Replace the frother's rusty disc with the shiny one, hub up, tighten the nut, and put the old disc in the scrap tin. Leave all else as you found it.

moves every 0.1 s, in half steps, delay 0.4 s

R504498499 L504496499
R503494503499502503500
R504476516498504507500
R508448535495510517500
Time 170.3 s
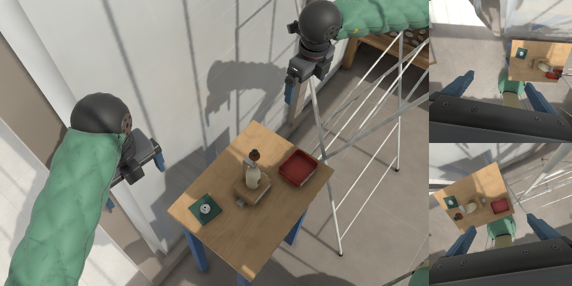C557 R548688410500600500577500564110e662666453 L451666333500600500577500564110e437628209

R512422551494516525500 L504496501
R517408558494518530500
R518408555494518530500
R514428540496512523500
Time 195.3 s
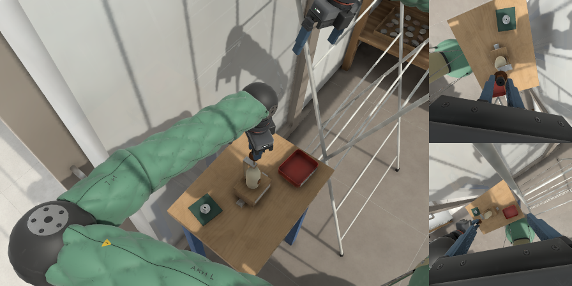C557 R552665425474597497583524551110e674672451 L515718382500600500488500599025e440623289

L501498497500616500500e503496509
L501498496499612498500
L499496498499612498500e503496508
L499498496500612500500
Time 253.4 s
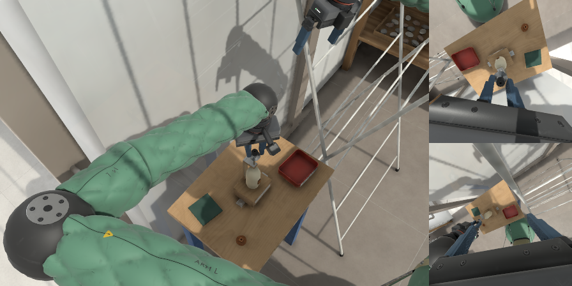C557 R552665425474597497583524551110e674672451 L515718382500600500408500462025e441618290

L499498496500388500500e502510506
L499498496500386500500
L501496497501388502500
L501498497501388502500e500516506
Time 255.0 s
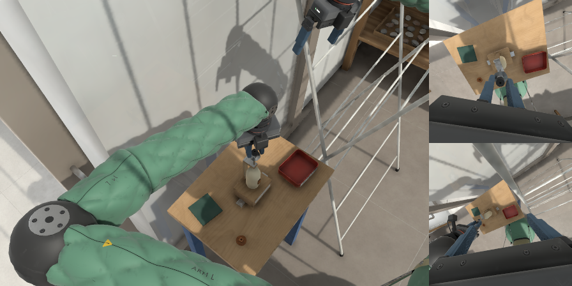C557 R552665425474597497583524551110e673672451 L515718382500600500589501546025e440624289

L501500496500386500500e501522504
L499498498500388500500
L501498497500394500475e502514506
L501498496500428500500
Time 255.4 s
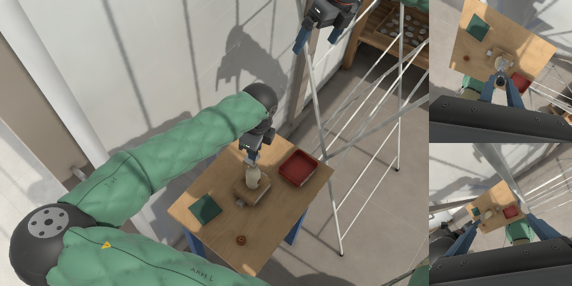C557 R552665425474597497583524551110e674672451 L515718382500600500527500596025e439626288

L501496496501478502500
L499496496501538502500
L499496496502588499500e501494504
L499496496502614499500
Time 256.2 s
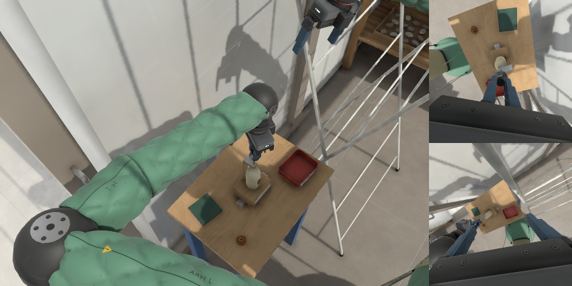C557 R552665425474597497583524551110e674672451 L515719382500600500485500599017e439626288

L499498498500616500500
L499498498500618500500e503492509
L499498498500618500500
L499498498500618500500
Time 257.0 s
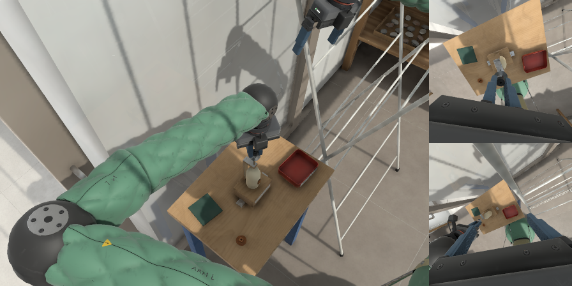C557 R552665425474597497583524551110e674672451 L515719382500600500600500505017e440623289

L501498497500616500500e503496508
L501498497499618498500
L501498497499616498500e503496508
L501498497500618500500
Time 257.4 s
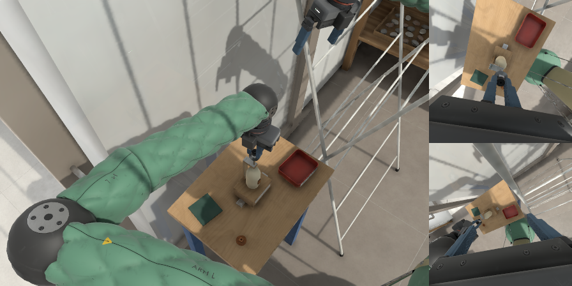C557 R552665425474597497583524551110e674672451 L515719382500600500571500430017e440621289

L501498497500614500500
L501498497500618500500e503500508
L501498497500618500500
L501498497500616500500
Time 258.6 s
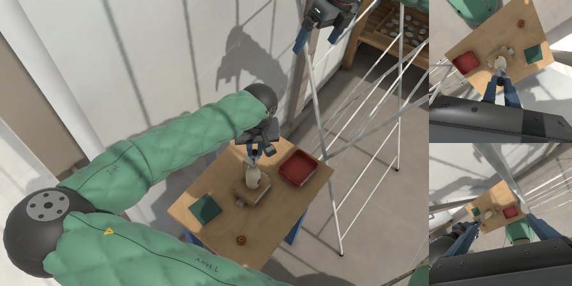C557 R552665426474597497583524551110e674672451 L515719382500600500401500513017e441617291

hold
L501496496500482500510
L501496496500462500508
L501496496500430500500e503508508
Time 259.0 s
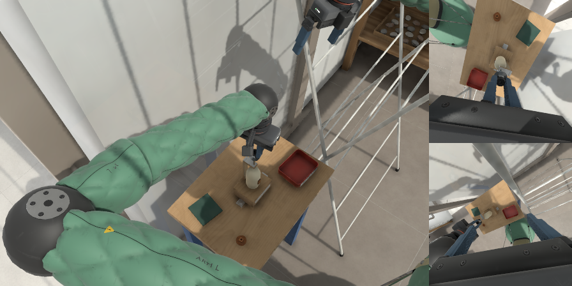C557 R552665425474597497583524551110e674672451 L515719382500600501415500553017e441616291

L499498496500402500500
L499498498500386500500e499510504
L499498498500384500500
L501496497500386500500e503510508
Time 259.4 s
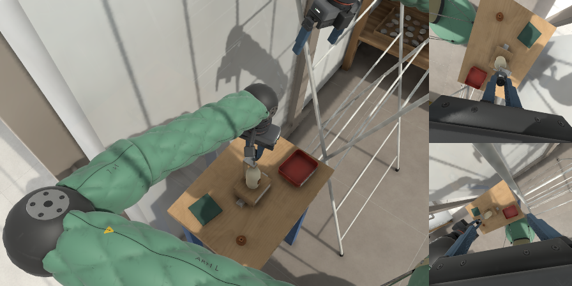C557 R552665425474597497583524551110e674672451 L515719382500600500408500539025e441617291

L501498496500384500500
L499496498500384500500e499512503
L499498498500382500500
L499498498501384502500e499510504
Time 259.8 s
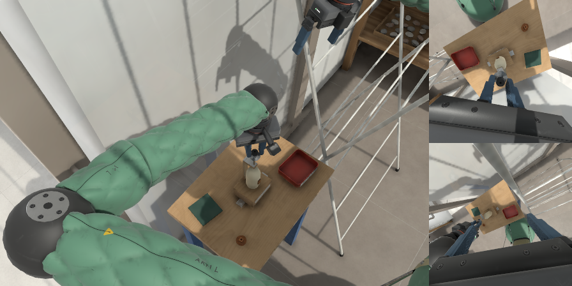C557 R552665425474597497583524551110e674672451 L515719382500600500408500461025e441618290

L501500496501384502500
L501496497500386500500e502512506
L501496497500384500500
L499498498500386500500e499512503
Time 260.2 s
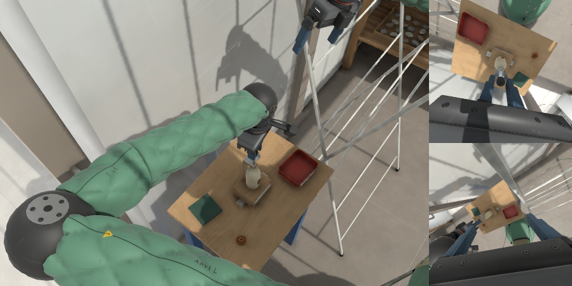C557 R552665425474597497583524551110e674672451 L515719382500600500466500406025e440619290

L499498496500386500500
L499498496501384502500e499512503
L501498496501384502500
L501496497502386499500e501512504
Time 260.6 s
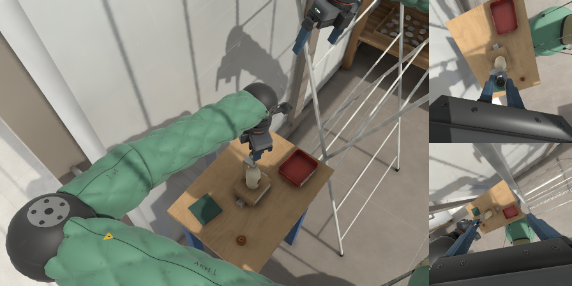C557 R552665425474597497583524551110e673672451 L515719382500600500546500411025e440621290

L501498497502384499500
L501498497500384500500e499514503
L501498497500384500500
L499496498500382500500e502514506
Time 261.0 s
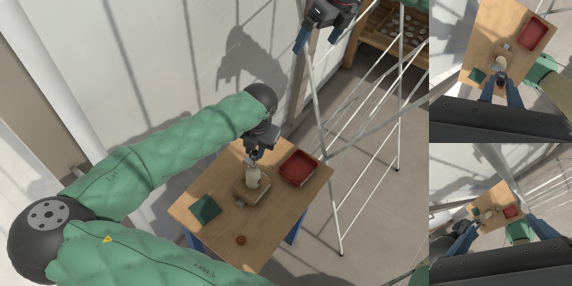C557 R552665425474597497583524551110e674672451 L515719382500600500596500472025e440622289

L501498496500394500476
L499496498500428500500
L501498496500468500500
hold
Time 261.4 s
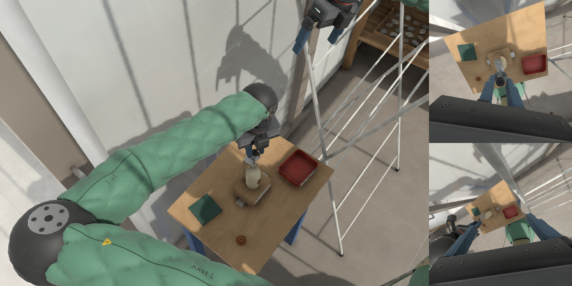C557 R552665426474597497583524551110e674672451 L515719382500600500585500552025e440624289

hold
L501498497502500499500
hold
hold
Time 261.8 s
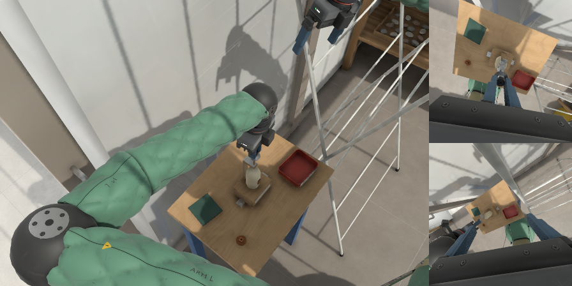C557 R552665425474597497583524551110e674672451 L515718382500600500556500583016e439625288

L501498497500538500500e503496509
L501498497500574500500
L501498497500592500500
L501498497500594500500e503502508
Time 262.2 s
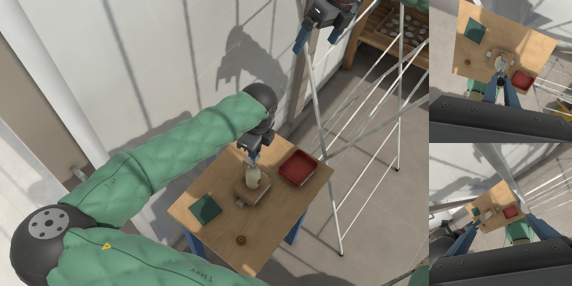C557 R552665425474597497583524551110e674672451 L515718382500600500556500583016e439625288

L501498497500594500500
L501498497500594500500e503496509
L501498497500596500500
L501500497500594500500
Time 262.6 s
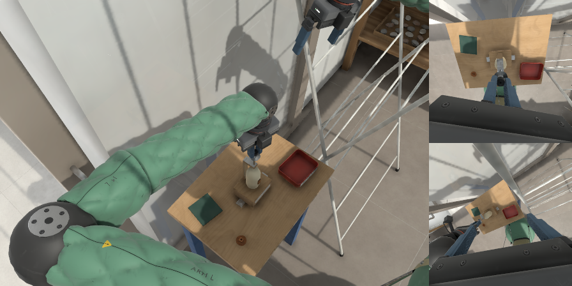C557 R552665425474597497583524551110e674672451 L515718382500600500592500538016e440624289

L501500497500594500500e503500508
L501500497500592500500
L501500497500576500500
L501500497500562500500e503502509
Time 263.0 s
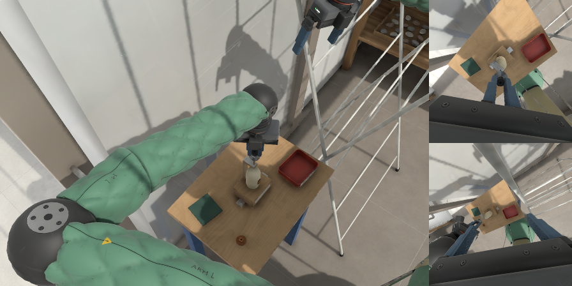C557 R552665425474597497583524551110e674672451 L515718382500600500596500473016e440622289

L501500497500554500500
L501500497500552500500
L501498497500552500500
L501498497500554500500e503502508
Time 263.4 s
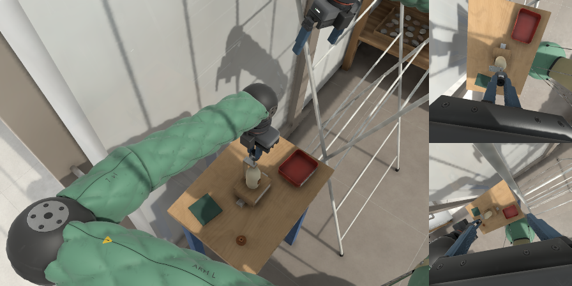C557 R552665425474597497583524551110e673672451 L515718382500600500567500426016e440621289

L501500497500552500500
L501500497500552500500
L501500497500552500500
L501500497500550500500e503502509
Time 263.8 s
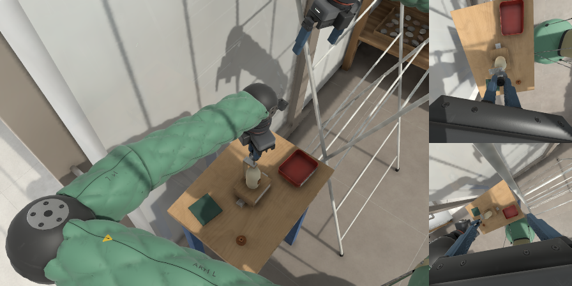C557 R552665425474597497583524551110e674672451 L515719382500600500535500406016e440620290

L501500497500540500500
L501500497500526500500
L501498497500490500500
hold
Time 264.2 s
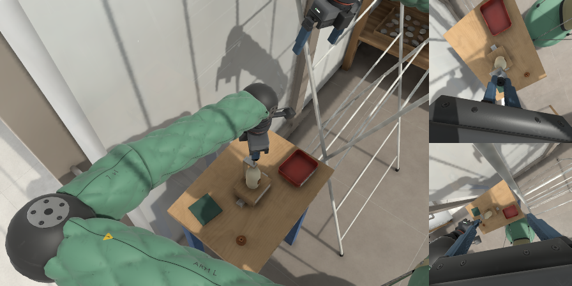C557 R552665425474597497583524551110e673672451 L515719382500600500499500400016e440619290

hold
hold
hold
L499498498500520500500
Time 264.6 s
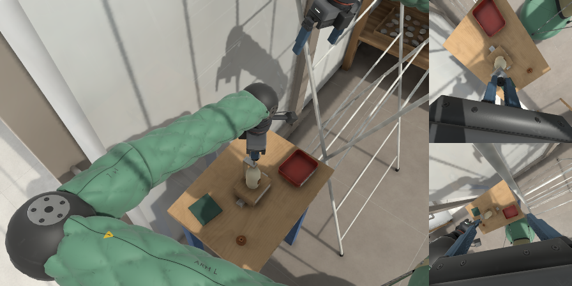C557 R552665425474597497583524551110e674672451 L515719382499600500496500400016e441619290

L499498498500544500500
L499498498500558500500e503502508
L499498498500556500500
L499498498500538500500
hold
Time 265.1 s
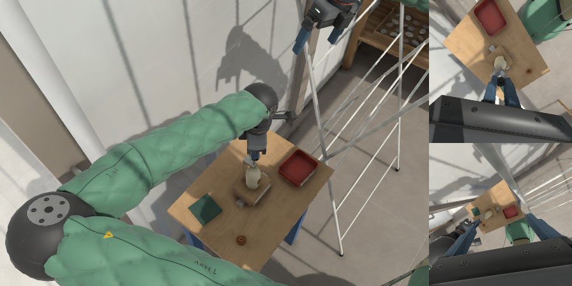C557 R552665425474597497583524551110e674672451 L515719382499600500487500401016e440619290

hold
hold
L499498498502500499516
hold
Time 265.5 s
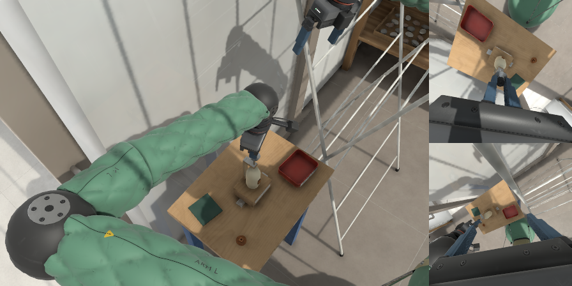C557 R552665425474597497583524551110e673672451 L515719382499600500458499409016e441619290

hold
hold
L501490496
L501478496
L500466487
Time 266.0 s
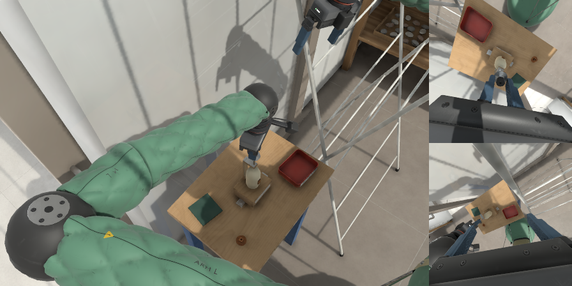C557 R552665426474597497583524551110e674672451 L515719382500600500457500410032e441619290

L495462474499502498500
L489470451499502498495e486488456
L480484422500502500500e480492433
L475498401500504500500e474502411
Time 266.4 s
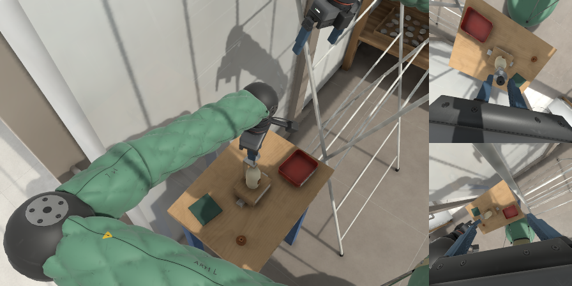C557 R552665425474597497583524551110e673672451 L515716382500600500457500410032e440617289

L473508389500504500500e474512399
L474520392500504500500e481520407
L476540398500504500500e482526409
L480560414500504500500
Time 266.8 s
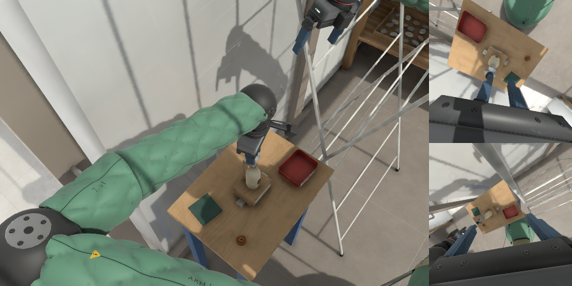C557 R552665425474597496583524551110e673672451 L512712370500600500456500410027e436615274

L486580431498506501500
L489596451498506501500
L494606470500504500500
L499608485500504500500e500560523
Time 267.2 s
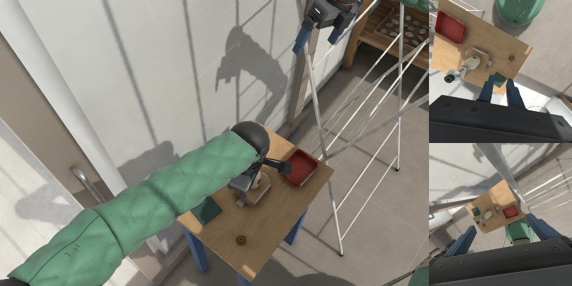C557 R552665425474597497583524551110e674672451 L507718349500600501453501412027e433620255

L502610495500504500500e503558537
L504606499500504500500e504556539
L502598499e506558534
L502578499501502502500e505546530
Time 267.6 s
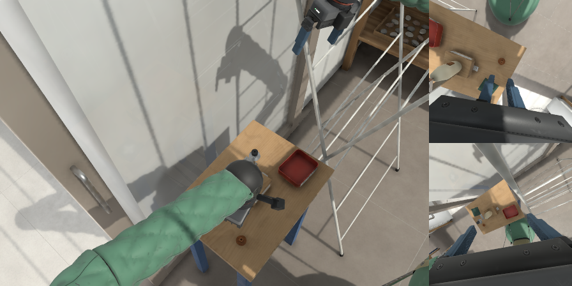C557 R552665425474597497583524551110e673672451 L504738340500600500450501413027e432632252

L501552497
L502526499502502499500
hold
hold
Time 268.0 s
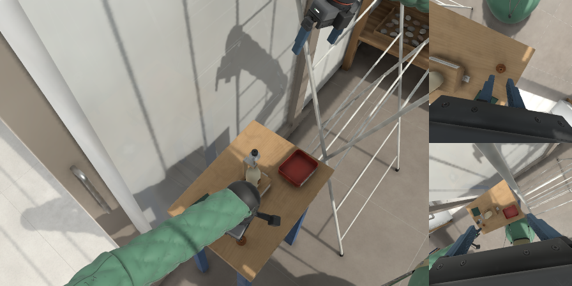C557 R552665425474597497583524551110e673672451 L505760340501600500448500415027e433643258

hold
hold
L499502498
L499510498498500501500
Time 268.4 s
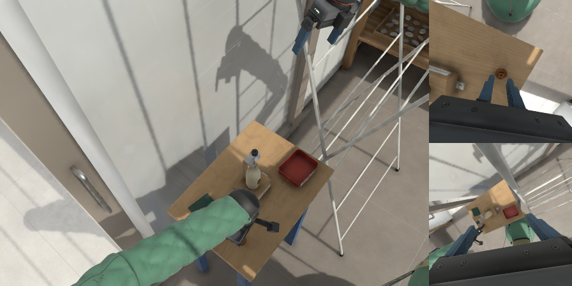C557 R552665425474597497583524551110e673672451 L505766340501600501447501415027e433645259

L499520496499502503500
L499526496e503530503
L499530496e504548488
L499530496e506544494
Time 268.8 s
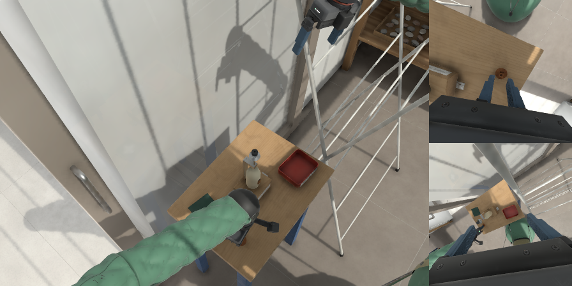C557 R552665425474597497583524551110e673672451 L505767340501600500447501415027e433645259

L499522498500500500500e503524503
L502512499e504514511
hold
hold
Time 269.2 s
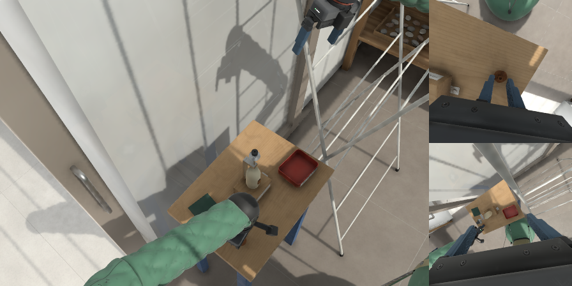C557 R552665425474597497583524551110e673672451 L504773340500600500446500416027e434653258

L502498499500500500481
hold
hold
hold
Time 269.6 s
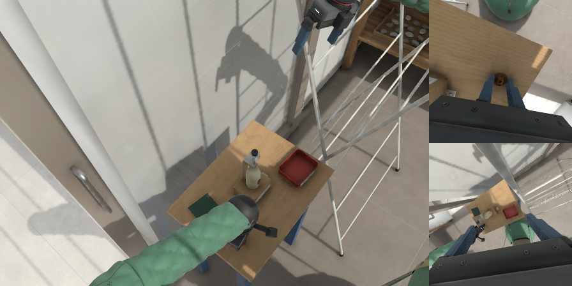C557 R552665425474597497583524551110e673672451 L504775340500600500446500416027e434654258

hold
hold
hold
hold
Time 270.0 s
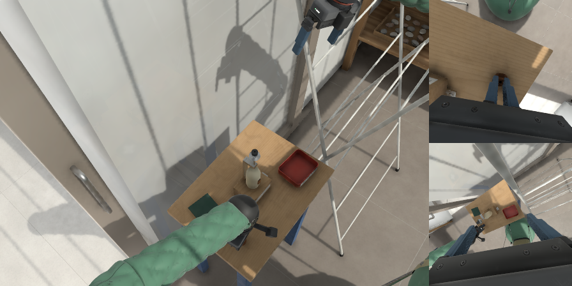C557 R552665425474597497583524551110e673672451 L504775340500600500446499416012e434654258

L499484498
L502470499
L508450499
L521442499
L547452500
L573474501
L597490503e515524576
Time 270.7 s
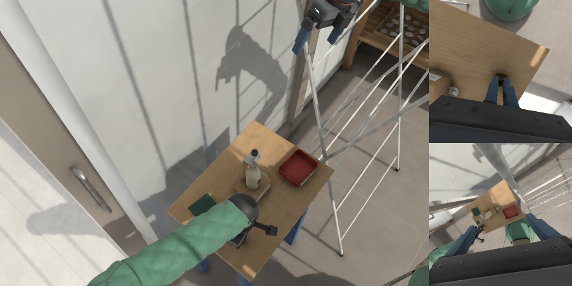C557 R552665425474597497583524551110e673672451 L505770340500600500446500416012e434651257

L608496510e520530591
L616496520
L610496533
L601496551
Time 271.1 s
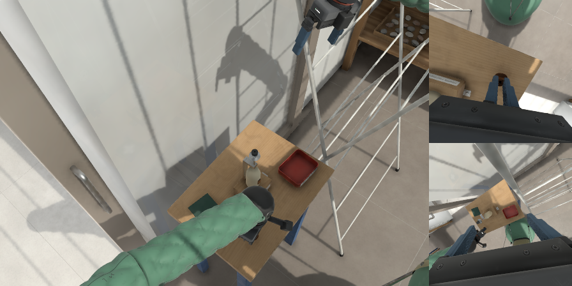C557 R552665425474597497583524551110e673672451 L517763341500600500446499416012e435652265

L593496564
L577496578
L570496587e553516604
L552498596e551506594
